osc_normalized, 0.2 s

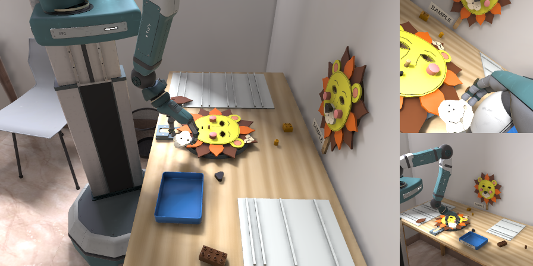R 308 265 81, 2 2 -100, 71 70 3, 58, tips 16 11 124, 24 83 125, 6 84 125. Base. Camera 1035 75 695, -74 25 -62, 32 95 0

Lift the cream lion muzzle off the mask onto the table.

[0.101, -0.230, -0.027, -0.003, -0.011, -0.173, 0.10, 0.000, 0.000, 0.000, 0.000, 0.000, 0.000, 0.000, 0.000, 0.000, 0.000, 0.000, 0.000]
